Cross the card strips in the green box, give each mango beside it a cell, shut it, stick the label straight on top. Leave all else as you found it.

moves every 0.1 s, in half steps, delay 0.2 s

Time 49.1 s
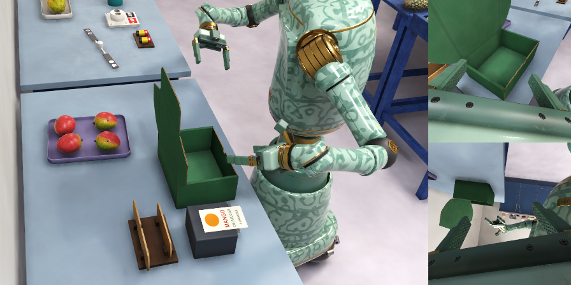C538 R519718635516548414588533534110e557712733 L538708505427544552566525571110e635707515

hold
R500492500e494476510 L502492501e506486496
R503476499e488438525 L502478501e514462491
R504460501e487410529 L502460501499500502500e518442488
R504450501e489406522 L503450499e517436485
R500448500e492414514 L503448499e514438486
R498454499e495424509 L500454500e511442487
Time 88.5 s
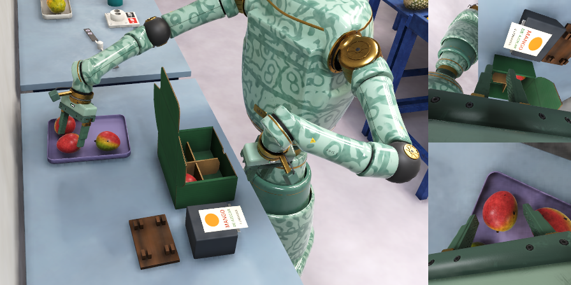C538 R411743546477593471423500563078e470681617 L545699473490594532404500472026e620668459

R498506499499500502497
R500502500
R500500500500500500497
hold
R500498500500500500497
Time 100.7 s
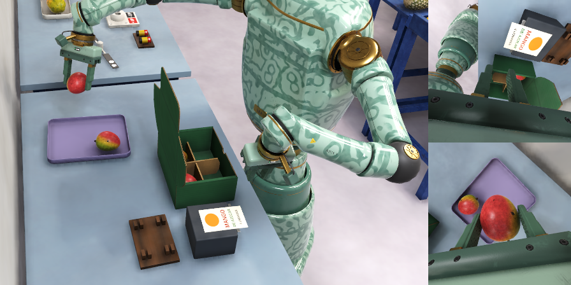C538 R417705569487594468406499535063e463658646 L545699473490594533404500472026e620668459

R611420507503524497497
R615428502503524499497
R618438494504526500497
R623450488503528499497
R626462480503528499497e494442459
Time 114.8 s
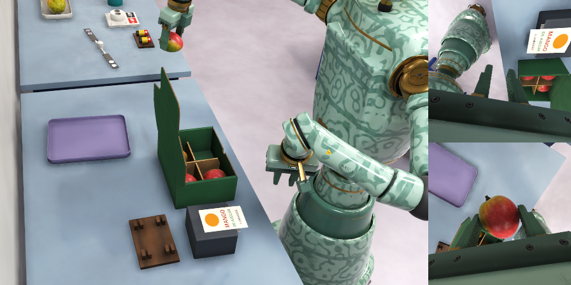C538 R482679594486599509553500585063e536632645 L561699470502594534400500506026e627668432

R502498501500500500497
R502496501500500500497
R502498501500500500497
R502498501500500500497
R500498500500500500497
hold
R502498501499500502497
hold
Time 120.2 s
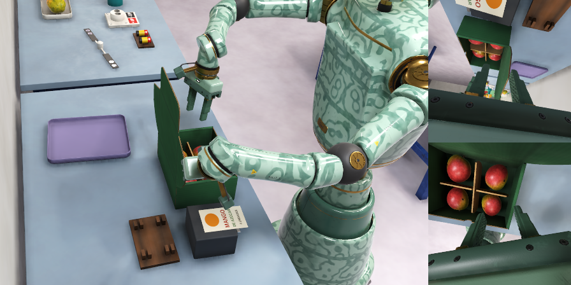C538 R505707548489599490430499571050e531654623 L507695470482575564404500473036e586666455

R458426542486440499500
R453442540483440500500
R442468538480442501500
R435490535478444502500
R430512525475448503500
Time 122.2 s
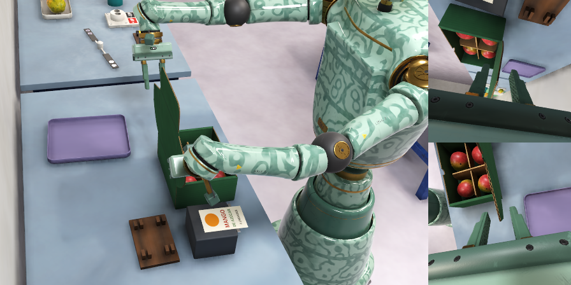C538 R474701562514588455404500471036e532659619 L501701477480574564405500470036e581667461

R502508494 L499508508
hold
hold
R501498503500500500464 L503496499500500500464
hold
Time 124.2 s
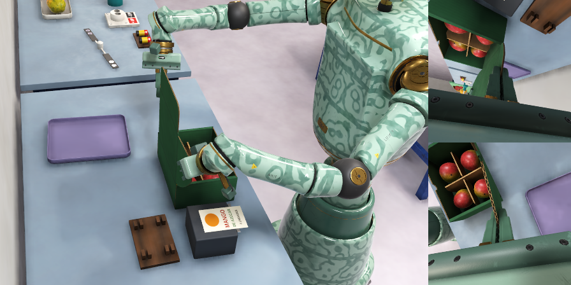C538 R479705560500588453400500499002e533666630 L503705482462575555417500444002e593678454

R531498493501554498500 L519498522501448498500
R530498490501554498500 L517498524501448498500e524516494
R528500487501552498500 L516498525500448500500
R527498487500552500500 L513498528500448500500
R524498483501552498500 L508498529500448500500
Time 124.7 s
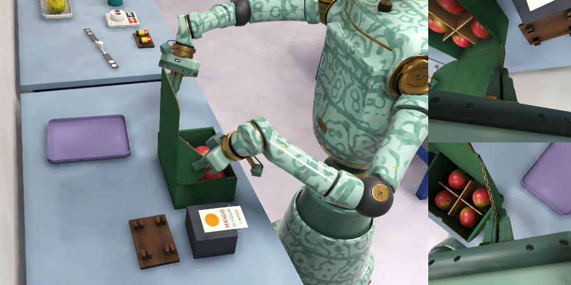C538 R486705559478588458412500547002e536668642 L509705488440574531454500411002e606684447

R521498480501552498500 L506498528501448498500
R519498478501552498500 L504498529500448500500
R518498477500552500500 L501496530498448499500
R516498474500552500500 L497496529500448500500
R513498473500550500500 L495498528499450502500
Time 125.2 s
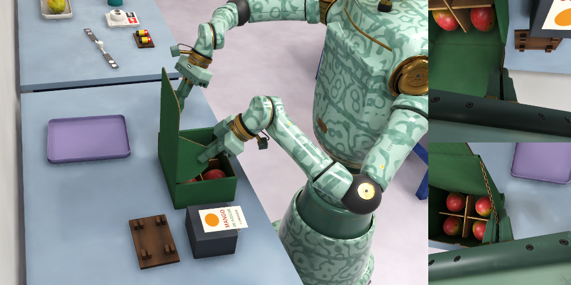C538 R492705554461588474444500583002e535666638 L511705495433574499502500400002e603689453

R515502478498542506500 L499500525497458507500
R518506486495530513500 L506504524494470515500
R525516497490516526500 L519512518492484527500
R533524504488506536500 L528522515487496538500
R535532509487498544500 L534530513483502543500
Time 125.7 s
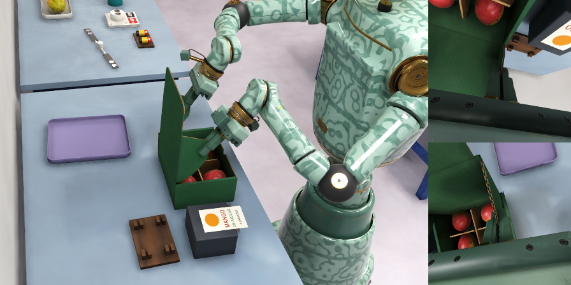C538 R496706549448584488480501598002e533665627 L511706501433569472540501408002e593694467

R532536510487496544500e520550527 L534534511483504545500e551520475
R528540511487496544500e521550523 L531536510482506542500e544514476
R526542510490496543500e524552516 L525540508480506541500e539512483
R522546509492494544500e525552512 L522544504480506541500e533514493
R518546509492494542500e526546506 L520544503479508539500e526514499
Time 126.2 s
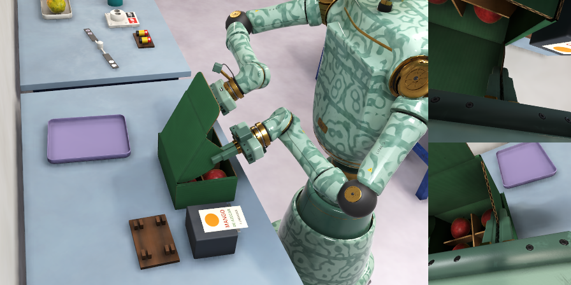C538 R503715552419554479478505597003e537676634 L519715503412533466537505407002e606701462

R512534507495494528500 L514530503484506526500e514510503
R506516502 L505514504
hold
hold
R503504499503498499513
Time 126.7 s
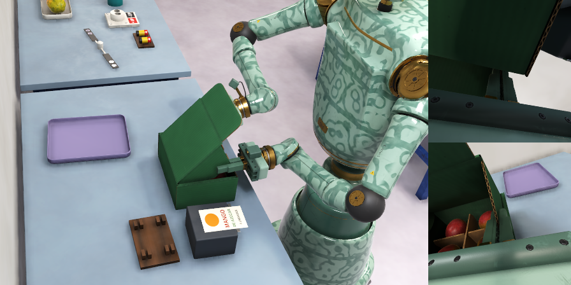C538 R507722553408530474474503596002e542686636 L522722504406506467533504406002e612704462

hold
hold
R497500501
R501498503
R531488514
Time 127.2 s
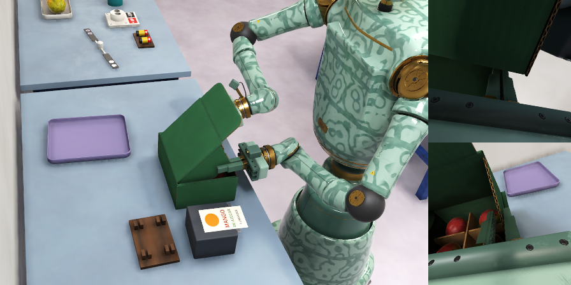C538 R507722553409531473473503596016e542686635 L522722504406507467533504406002e612704462

R568474529
R557466557e517508550
R518466582500502500503e509472576
R484464586504496500500e500438590
R471458575512488496505e498416587
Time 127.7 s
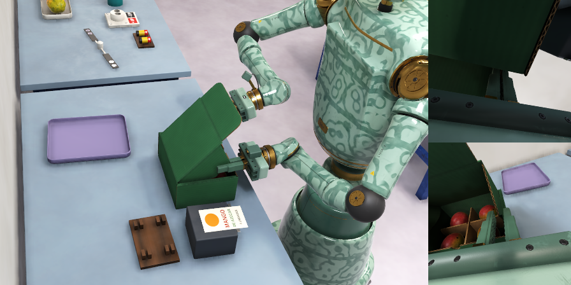C538 R517717561409531473472502596016e545688642 L522722504406507468533504406002e612704462

R468448543524478492500e492398572 L498502499
R468436516537468488507
R470430495544460485500
R470428488547456484507
R469426486547454484500 L498502499498500499500
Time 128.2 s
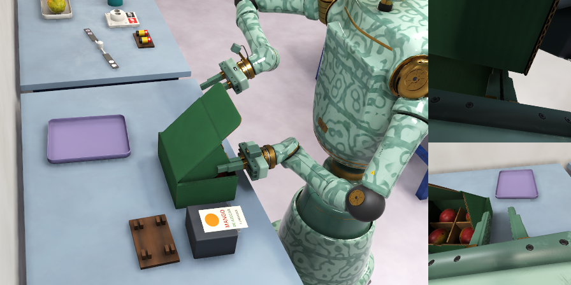C538 R510704574417544465455486588030e544666661 L522722504406507468533503406002e612704462

R469426486547454484508
R472428485548456482500
R475432482548456482508
R484442468545456483500
R496452455545456483509
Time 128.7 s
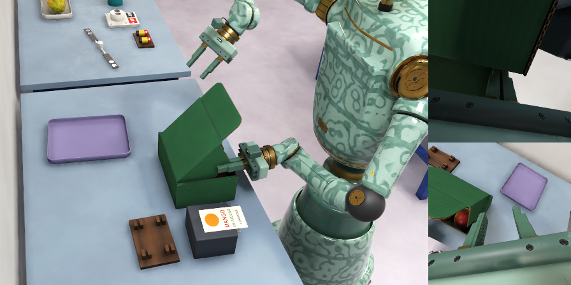C538 R502685570442571460422465552053e543638663 L522722504406507468533503406002e612704462

R510472435545456483500e475436398
R524490415544458485510e474450374
R535504398542460486500
R543514388540460485508
R541526394537464487500
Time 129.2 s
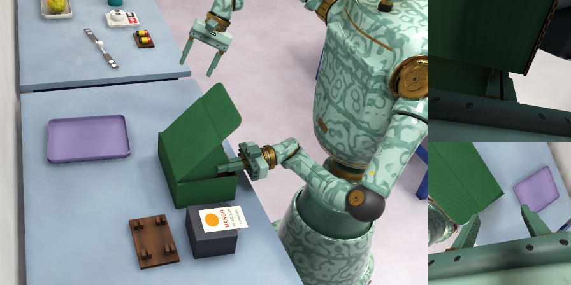C538 R503677553467591475406466503072e538621641 L522722504406506468533503406002e612704462

R538538407532470489500
R538544446519482495500
R541544488
R536540512499498504500
R527536513497500503500
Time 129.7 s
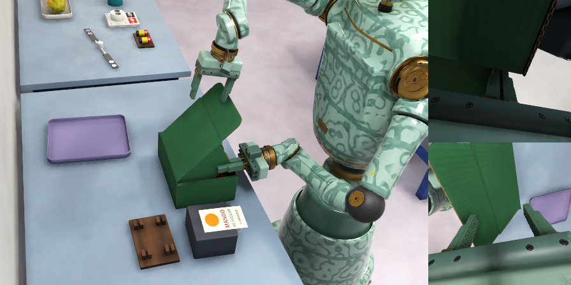C538 R513685531480598494407479471080e537622606 L523722504405506468532503405002e611704462

R521536508499500504500
R517536507
R513538505499500502500
R507540505499500504497
R501540503
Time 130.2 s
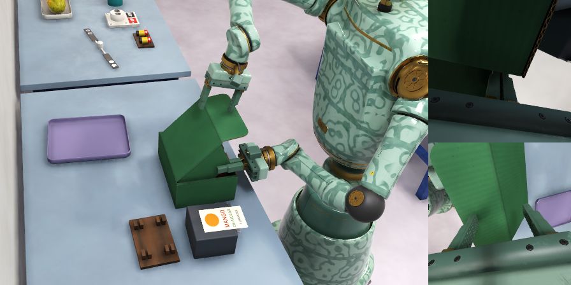C538 R519694533476597493407475471079e535625607 L522723504405506468532503405002e612704462

R496538500499500504491
R494538500
R489536500499500504500
R486532499499500504500e497518497
R480528497498502506494e498514493
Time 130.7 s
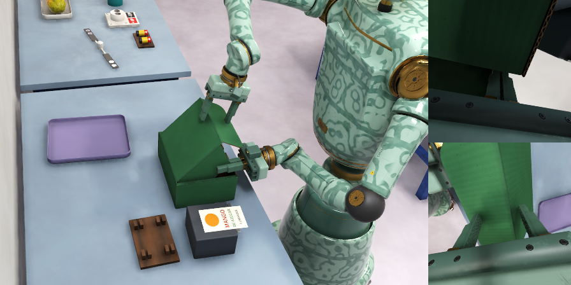C538 R519704533474596492408473471067e534630607 L522722504405507468532503405002e611704462

R476524495
R474524494499500504500
R480516497
R491508501
hold
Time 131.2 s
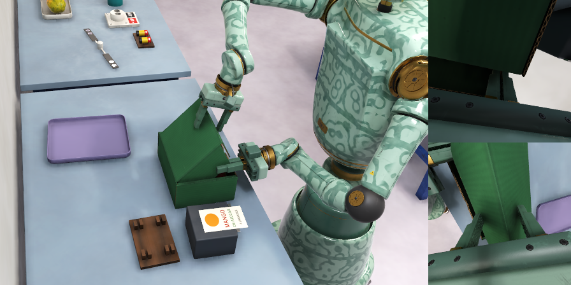C538 R514709532471595491409470472062e534634605 L522722504406507468532503405002e611704461

R497502501499500502497
R497502501499500502509
hold
L500498500499498502513
hold
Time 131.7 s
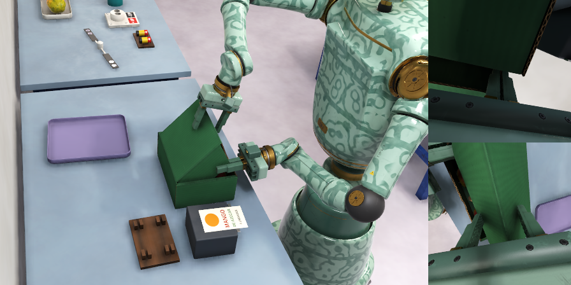C538 R513710531470595491409469472061e533635605 L522722504406507468532503405002e611704461

hold
hold
L504500501
L534498511
R499500502500502500494 L569494520
R499502502 L577486495e548500476
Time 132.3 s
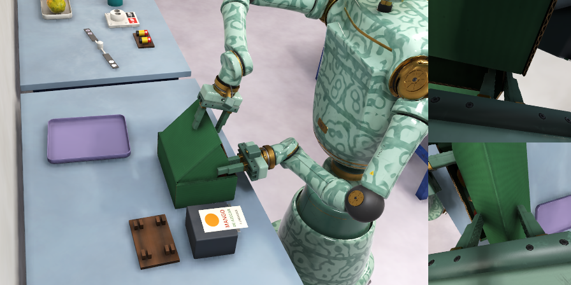C538 R513710532471595491409469472061e533635605 L522722504406507467533503406015e611704462

R500506500 L562480455e548474448
R504516501499500504500 L547476424e549454429
R509526504497500507500 L537476411500500500500
R511530504496500509500 L523482434
R512532502496500509500 L509490471
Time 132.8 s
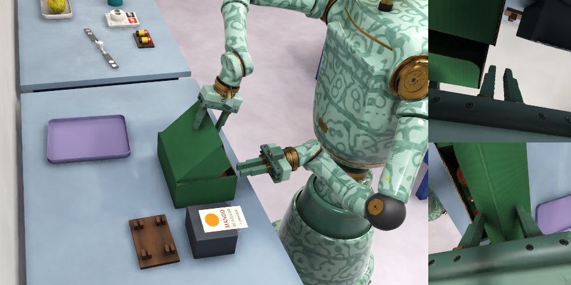C538 R513711532469595490409468473056e533635605 L538718498406507468533503406015e623701453

R511534504497500507500
R509534504497500507500
R507530503497500507500
R508526501497500507500
R519512505500500500500
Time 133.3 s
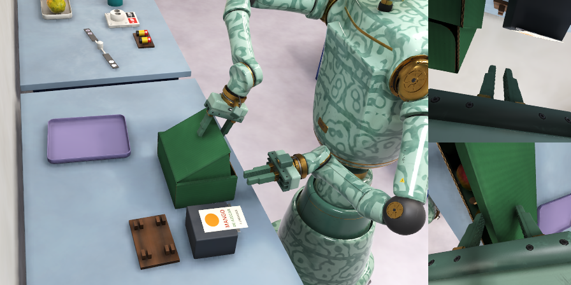C538 R516719533461591488413460473057e533638605 L541716490406507468533503406015e628696446

R532498510504500491513
R542490514506500485500
R545492515506500485500
R532496510
R516500504
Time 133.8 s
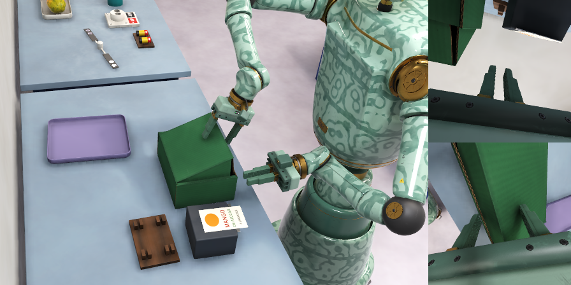C538 R522721534463592489412462473070e533638605 L541716489406507467533503406015e628696446

R506500500501500498500
hold
R502500501
hold
hold
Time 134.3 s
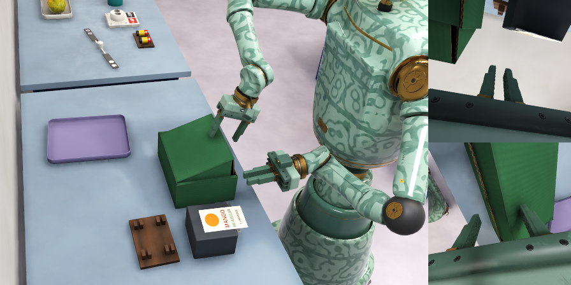C538 R526720536467594490410465473070e533637605 L541716490406507467533503406015e628696446

R506518502499500502500
R509536504499500504500
R509548504498500506500
R507546503498500506500
R506540502499500504500
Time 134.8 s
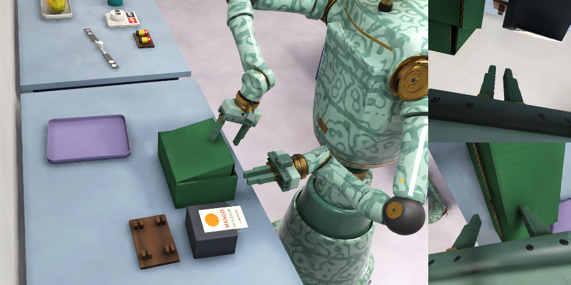C538 R528725536465593489411463473070e533639604 L541716490406507467533503406015e628696446

R504534501499500504500
R502526501
R500518500
R500510500500500500500
hold
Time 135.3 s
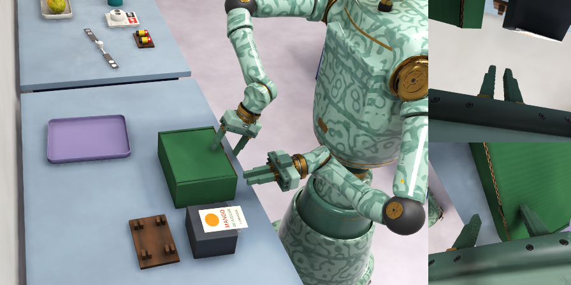C538 R528734536461591488413460473070e533646602 L541716490406507467533503406015e628696446

hold
R500460500 L496502494479512498504
R500420500 L492504486457524496508
R500396500 L495502481446528496500
R502404501 L500504483448528497505e501444464
